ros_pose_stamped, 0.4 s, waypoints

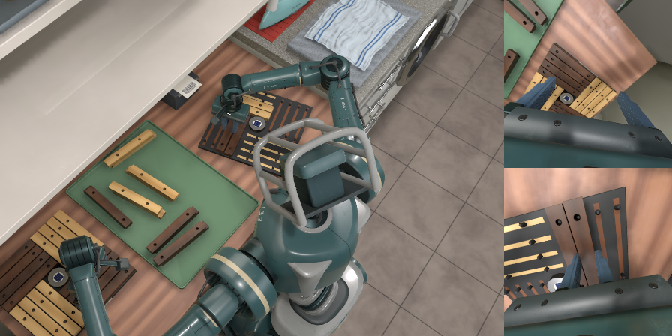R 488 -224 891, 0 0 -100, 93 38 0, 25. L 321 432 1058, 0 0 -100, -53 85 0, 110. Base. Camera -206 563 2399, 31 -41 -86, -73 -68 6
right_pose: {position: {x: 0.4883, y: -0.2237, z: 0.8908}, orientation: {x: -0.557, y: -0.831, z: -0.002, w: 0.001}}
right_gripper: {position: 0.0251}
left_pose: {position: {x: 0.3211, y: 0.4319, z: 1.0577}, orientation: {x: 0.277, y: -0.961, z: -0.001, w: 0.001}}
left_gripper: {position: 0.1100}
base: {forward: 0.0000, left: 0.0000, turn_left: 0.000}

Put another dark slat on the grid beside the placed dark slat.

right_pose: {position: {x: 0.4886, y: -0.2238, z: 0.8881}, orientation: {x: -0.557, y: -0.831, z: -0.003, w: 0.000}}
right_gripper: {position: 0.0002}
left_pose: {position: {x: 0.3211, y: 0.4320, z: 1.0576}, orientation: {x: 0.277, y: -0.961, z: -0.001, w: 0.001}}
base: {forward: -0.0001, left: -0.0001, turn_left: 0.000}
